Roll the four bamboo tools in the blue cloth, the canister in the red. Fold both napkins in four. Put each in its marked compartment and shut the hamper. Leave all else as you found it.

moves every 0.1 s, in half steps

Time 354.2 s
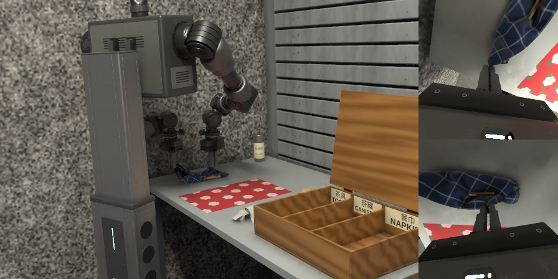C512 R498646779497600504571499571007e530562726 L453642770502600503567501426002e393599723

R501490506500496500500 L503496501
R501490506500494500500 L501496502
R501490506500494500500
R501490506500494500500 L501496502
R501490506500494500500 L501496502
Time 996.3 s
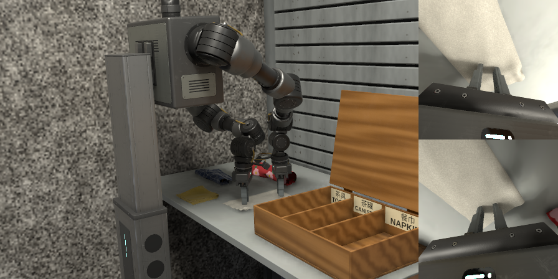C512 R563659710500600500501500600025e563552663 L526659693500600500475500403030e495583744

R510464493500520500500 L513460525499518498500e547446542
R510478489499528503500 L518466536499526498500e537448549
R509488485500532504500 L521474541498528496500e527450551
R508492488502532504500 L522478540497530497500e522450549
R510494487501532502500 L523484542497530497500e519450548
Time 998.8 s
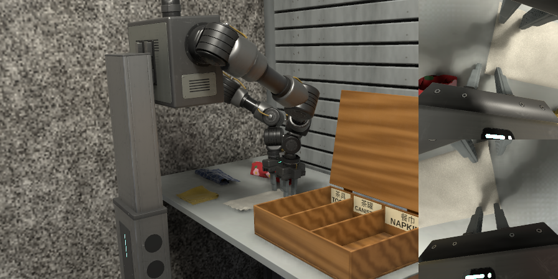C512 R570660702496600507588501547025e572559646 L563660727505599491412500452031e515557757

hold
L500502500
R500506500 L500506500
R500510500 L500510500
R499508498 L500510500
L500508500
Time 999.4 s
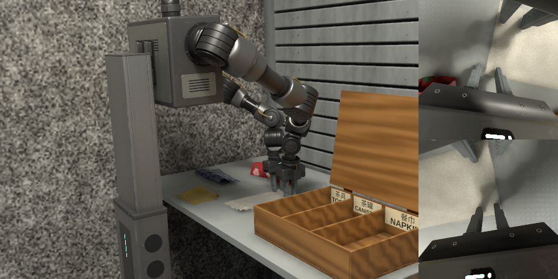C512 R570661702496600507588500547025e571559646 L563661726505599491412500452031e515558756

hold
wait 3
L500506500
R501504502
L500504500
hold
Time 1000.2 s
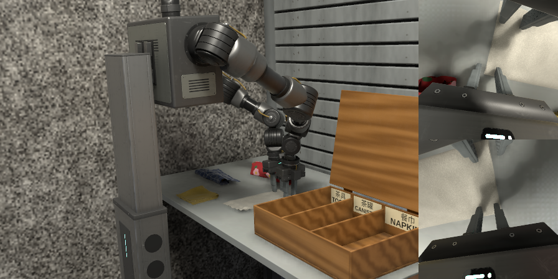C512 R570661702496600507588500547025e571559646 L563661726504599491412500452030e515558755

hold
R500504500500500500490 L500504500500500500470
R500504500500500500490 L497504499
R497504499500500500490 L497504497
R497504497 L497504499
R497504497500500500492 L497504499
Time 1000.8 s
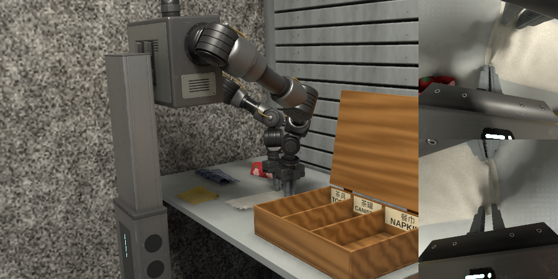C512 R570661702496600507588500547016e571560646 L563661726504599491412500452002e514558756

R497504497501500502492 L495506498
R497504497501500502492 L493506499
R496504495500500500500 L492504497
R496504495500500500495 L493504499
R497504497500500500495 L495506498
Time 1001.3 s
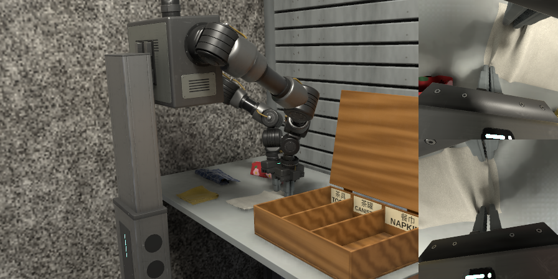C512 R569661702496600507588500547008e572560645 L562661725505599491412500452002e514558757

R497506497 L495506498
R496506495 L493506499
R494504496 L493506499
L496506500500500500500
hold
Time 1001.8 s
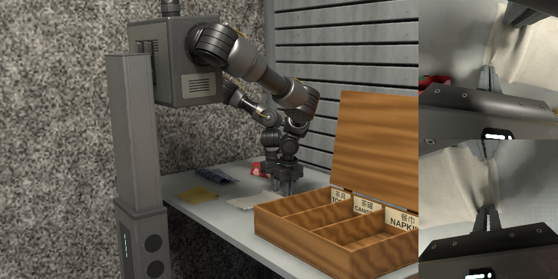C512 R568661701496600508588500547008e572560644 L561661725505599491412500452002e513558757

hold
R502500499500498500524 L498504501
R503494501 L498502501
R505490502 L498500501
R506486504501500502500 L498498501
R508480503 L497490499
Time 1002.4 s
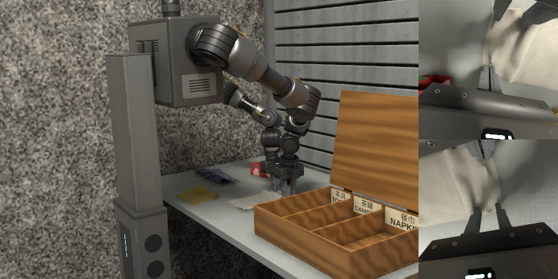C512 R569659702496600508588500548032e573559644 L560661725505599491412500452002e513558758

R507476501 L496482500499500498500
R508474503 L493470499495500494500
R509474505 L491462495489500490500
R508478508 L488458492485500487500
R507482510 L486456493484500488500
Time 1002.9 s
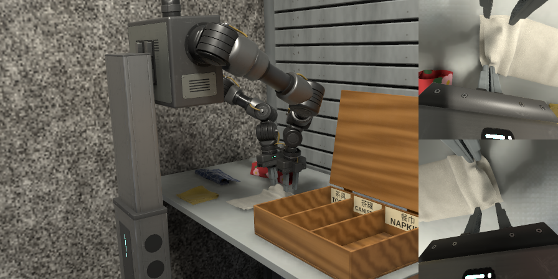C512 R571653703496600508588500548032e576556643 L559653724511598485412503452002e508556768

R507488510 L485458491486502489500
R504492509 L488462492489502490500
R503496507 L492472492491500491500
R501500506 L496482495495500494500
L497492497
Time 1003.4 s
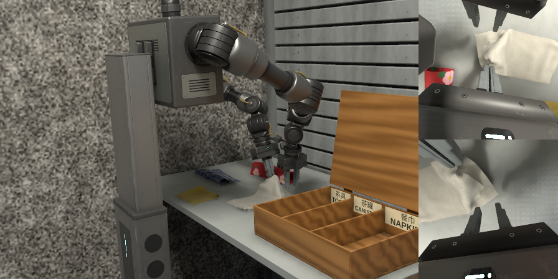C512 R572651705496600508588500548032e576554646 L556645722520595476412506452002e500555778

L499498498499500498500
hold
hold
hold
R501500497 L503506503503500501500
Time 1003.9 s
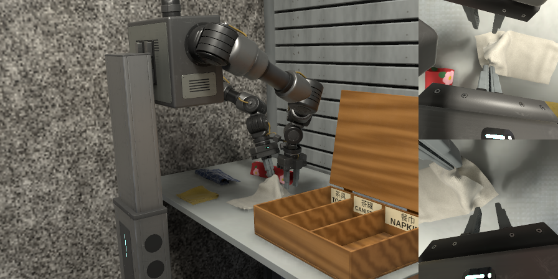C512 R572651705496600508588500548032e575554646 L556644722520595476413507452002e500555778

R503498497 L508512503503500503500
R504500494 L513518505504500505500
R506500493 L518520505505500506500
R506500493 L518522505505500506500
R506500493 L516524506506500508500
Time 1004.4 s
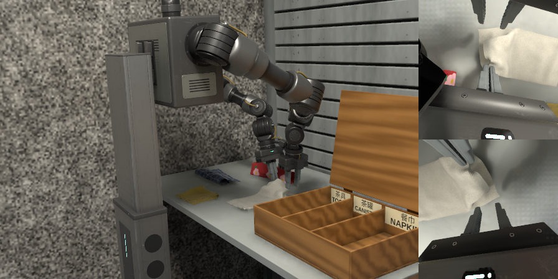C512 R573651704496600508588500548032e576554644 L560649724515597480412504452002e504555773

R505500491 L514526507506500508500
R503500492 L516524506505500506500
R504500494 L515522504505500506500
R504500494 L513520505505500506500
L509514505504500505500
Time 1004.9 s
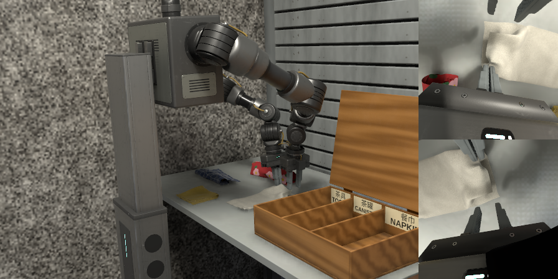C512 R574651702496600508588500548032e577554643 L563655725509598484412500452002e511557764

R503500497 L506510504
hold
hold
hold
R498502505503500501500 L500500500497500499500
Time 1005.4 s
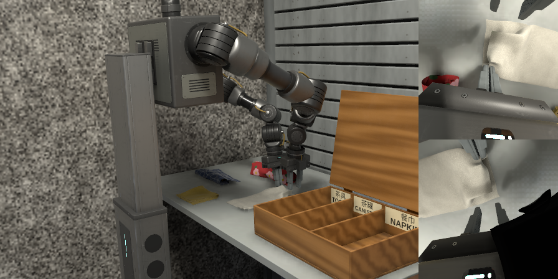C512 R575651702496600508588500548032e577554642 L564656726509598485412500452002e512557762

R498504510 L500500500495500498500
R497508512505500502500 L498500501491500495500
R495508518508500503500 L497498499486500493500
R496510519509500505500 L500498500485500491500
R496508519509500505500 L500498500485500491500
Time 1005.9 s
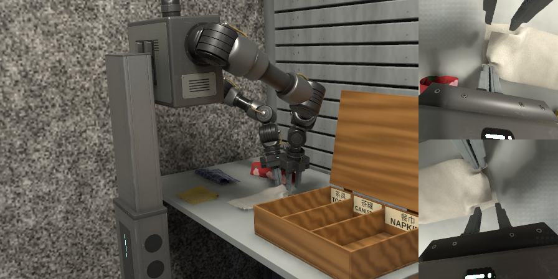C512 R574654706492599514588500548032e576556643 L564656726514596475412500452002e507558766

R497508517508500503500 L500498500488500492500
R496508515508500503500 L500498500489500494500
R496506511 L500498500491500495500
R497504508503500503500 L500498500494500496500
hold
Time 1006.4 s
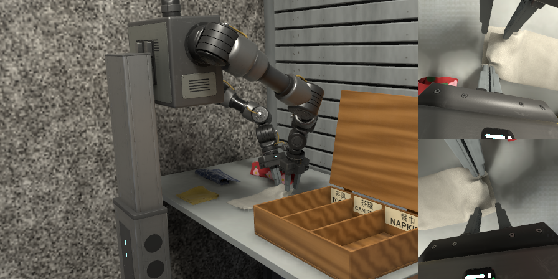C512 R573655709490598518588500548032e575557643 L564656726518593468412500452002e503560770

hold
hold
hold
R491504504500500500476
R483508510
R477512512
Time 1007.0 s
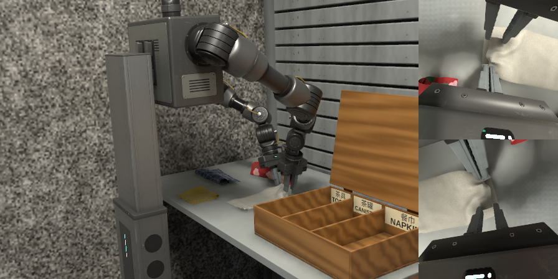C512 R571656710490598519588500548016e574558644 L564656726518593467412500452002e503560771

R481512511
R485512507 L500500500
R491512504500500500497
R496512502
R500512500500500500507
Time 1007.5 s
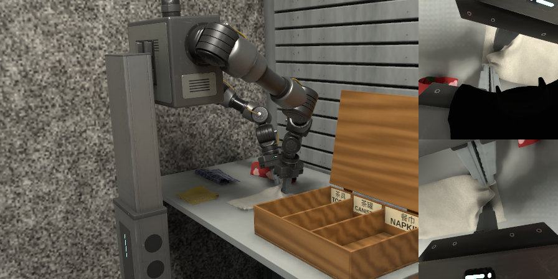C512 R568659712490598519588500548000e571560646 L564656726518593467412500452002e503560771

hold
hold
hold
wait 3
R500502500
R500504500
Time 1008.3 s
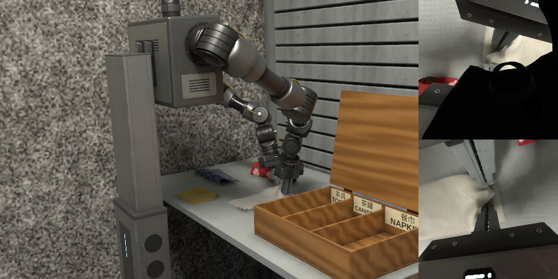C512 R568660712490598518588500548004e570561646 L564656726518593467412500452002e503560771

hold
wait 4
R500502500
hold
R502502499
R505500496
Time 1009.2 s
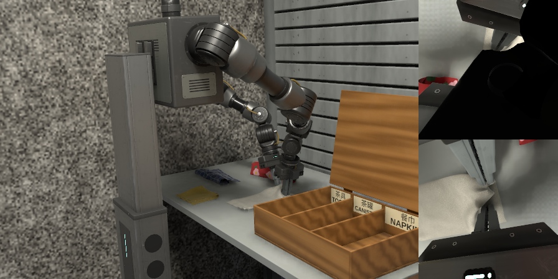C512 R568661712490598518588500548004e570561647 L564656726518593467412500452002e503560771

R508500494
R511502495
R511502495
R510502493
R510502493
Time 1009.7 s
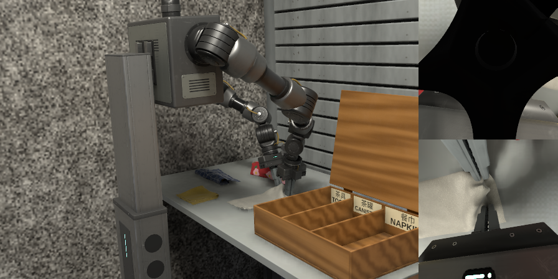C512 R571661710490598519588500548004e571561646 L564656726518593467412500452002e503560771

R510502493
R510504493
hold
hold
hold
hold
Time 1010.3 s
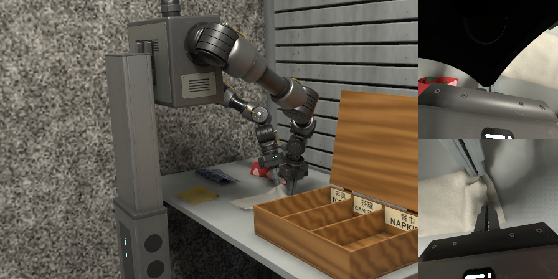C512 R572661710490598519588500548004e571560645 L564656726518593467412500452002e503560771

R503502497
R505502496
R506502493
R505502491
R505502491
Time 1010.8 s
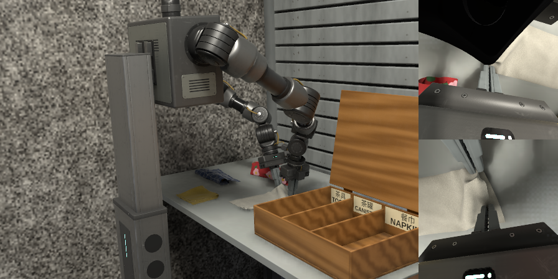C512 R573661708490598519588500548004e572560644 L564656726518593467412500452002e503560771

R505502491
R505502491
R505502491
R506502493
R506502493
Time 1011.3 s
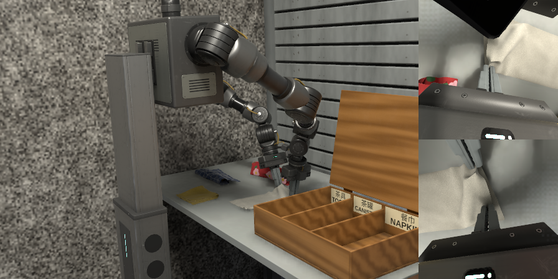C512 R574661707490598519588500548004e573560643 L564656726518593467412500452002e503560770

R504502494
hold
hold
hold
R499496498
R499490498
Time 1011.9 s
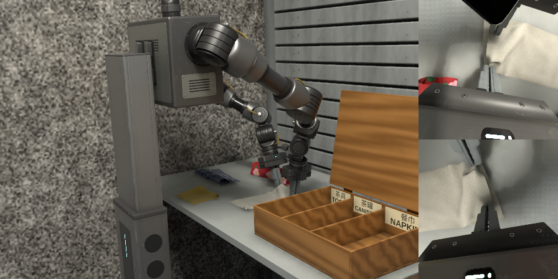C512 R575660706490598519588500548004e573560642 L564656726518593467412500452002e503560770

hold
hold
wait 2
R502492499500500500533
R506484499
R514484498497500497500
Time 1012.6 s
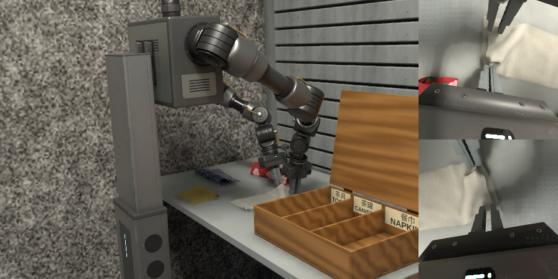C512 R575658706490598519588500548019e575559641 L564656726518593467412500452002e503560771

R518488496494500496500
R520494496494500496500
R518502496495500498500
R513510499
R508514499
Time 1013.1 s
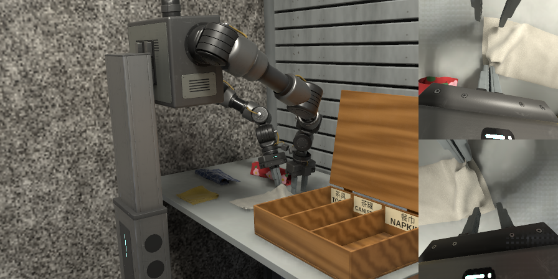C512 R579658705492599514588500548037e574557645 L564656726518593467412500452002e503560771

R504514498
R500512500
hold
hold
hold
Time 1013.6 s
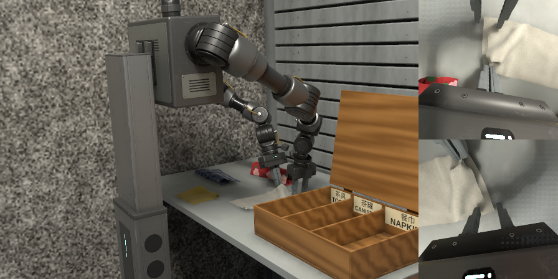C512 R580660705492599514588500548037e573558646 L564656726518593467412500452002e503560771

hold
R497500503
R495498509499500503500
R495500509
R499502507498500501500
R497504503
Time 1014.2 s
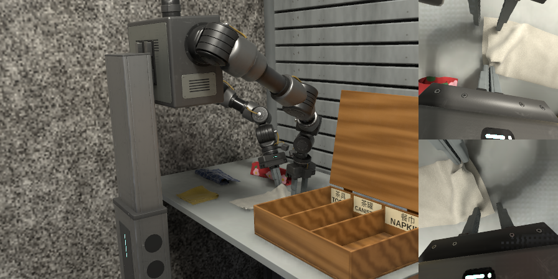C512 R579660707491599513588502548037e571558648 L564656726518593467412500452002e503560771

hold
hold
hold
R500502500
R500504500
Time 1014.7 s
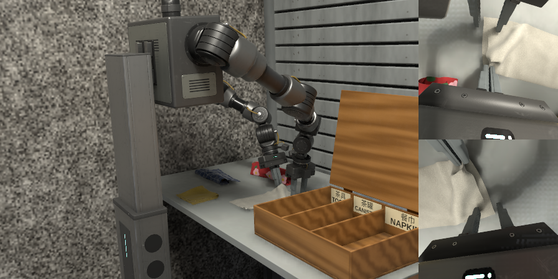C512 R579661707491599513588502548037e571558649 L564656726518593467412500452002e503560771

R500506500
hold
hold
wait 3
R498502501
hold
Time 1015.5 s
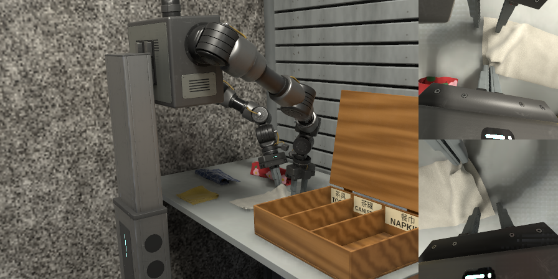C512 R579661707491599513588502548037e570559649 L564656726518593467412500452002e503560771

hold
R500504500
hold
hold
R500504500500500500463
R497504499
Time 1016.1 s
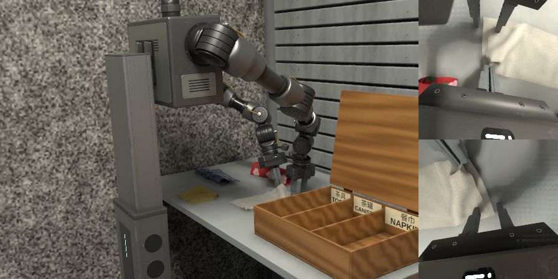C512 R579661707491599513588502548037e570559650 L564656726518593467412500452002e503560771

R495502498
R496504495
R496504495
R494504496
R494504496
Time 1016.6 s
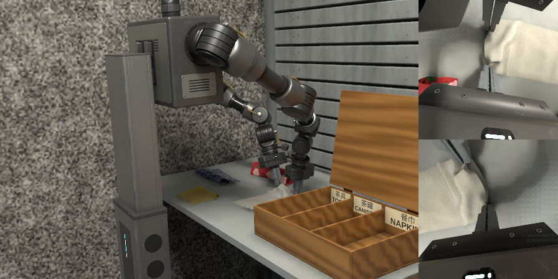C512 R578661707491599513588502548002e571559648 L564656726518593467412500452002e503560771

R494504496
R494504496
R493504494
R491504495
hold
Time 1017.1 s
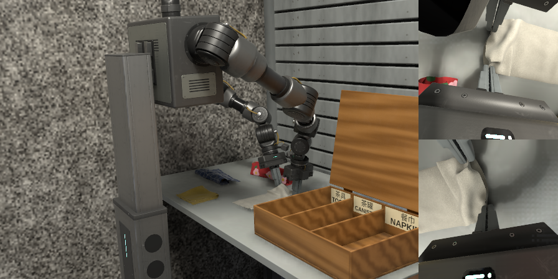C512 R577661706491599513588501548002e571559647 L564656726518593467412500452002e503560771

R494504496
R493504494
R493504494
hold
hold
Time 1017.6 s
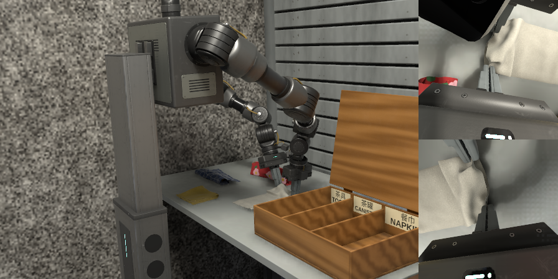C512 R575661705491599513588502548002e572560645 L564656726518593467412500452002e503560771

R497504499
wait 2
R499500498500500500500 L500498500501500502500
R498496496 L498498501503500503500e511490500
R499490498502500499500 L497496499506500504500
R497484499501500497500 L497492499509500505500
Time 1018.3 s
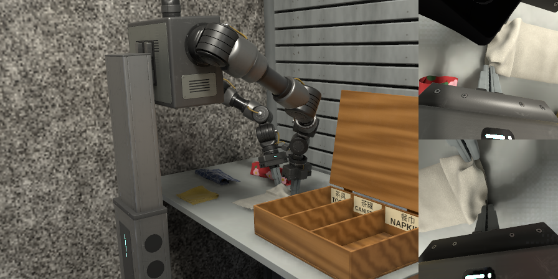C512 R575660705492599514588501548002e573560644 L563655726516594470412500452002e504558770

R499482498 L496492500511500504500
R498482496 L496492500511500504500
R497482497 L497494499509500505500
R497482499 L497494499510500507500
R497484499 L496494500510500507500
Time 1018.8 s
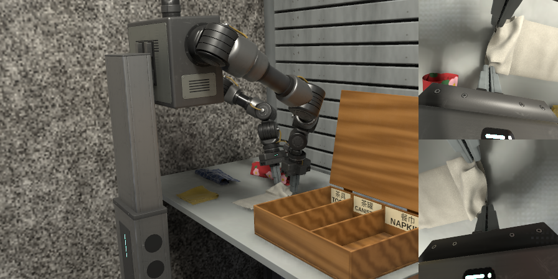C512 R575655704492599514588500548002e576558641 L562653726512597478412500452002e508556768

R498484496 L496492500509500505500
R496484495 L496494500509500505500
R497486497 L497494499508500503500
R497490499 L497496499505500502500
R497494499 L497498499503500503500
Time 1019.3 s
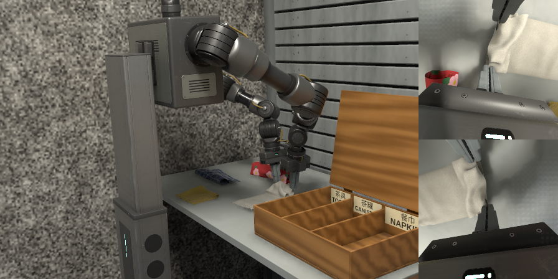C512 R574652704492599514588500548002e577556640 L562652725509598484412500452002e510554766

hold
hold
hold
hold
R497490497502500499500 L497490499502500499500
R494482496501500497500 L494482496
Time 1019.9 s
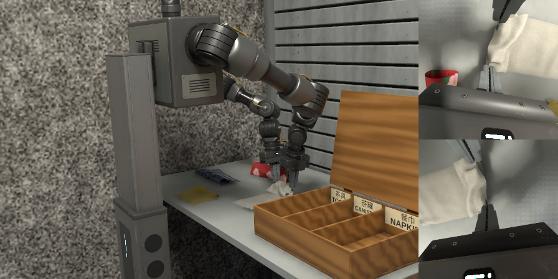C512 R574651704492599514588500548002e578556639 L561651725508599485412500452002e511554766

R490472493503500497500 L489472494503500497500
R483466492503500497500 L483466492505500496500
R483464490502500495500 L481464491505500496500
R480466489500500496500 L480466489504500498500
R477470488500500496500 L477470488504500498500
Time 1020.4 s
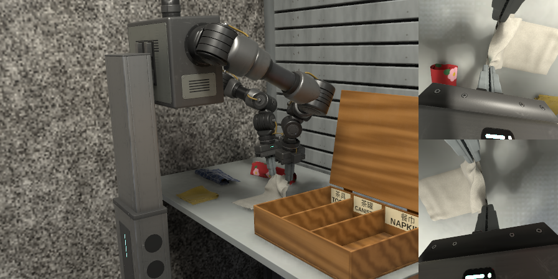C512 R569642701497599516588495548002e581554634 L557642723511599489412505452002e509551771

R474472485500500496500 L475472489505500496500
R476476486500500496500 L475476489
R479478487500500496500 L478478490504500498500
R483484490 L483484492504500498500
R489490494501500497500 L489490494
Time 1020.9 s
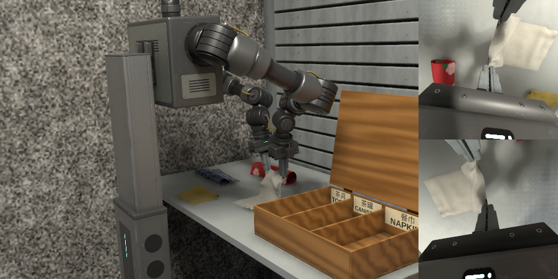C512 R564637698501599517588492547002e583553631 L551637720514599492413509452002e508550773

L494494496
hold
R500500500
hold
hold
R489496494501500497500 L490498493501500497500
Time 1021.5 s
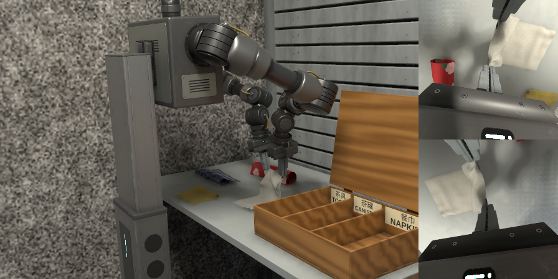C512 R564636698501599517588491548002e583553631 L551636720514599492412509452002e508549773

R478494486500500496500 L479496487503500497500
R464494479501500493500e502500495 L464494479506500493500
R458494475503500492500e503492501 L457494473508500492500
R454496470504500489500e502492505 L454498470507500490500
R454502470504500489500e497500508 L454502470505500491500e504512485
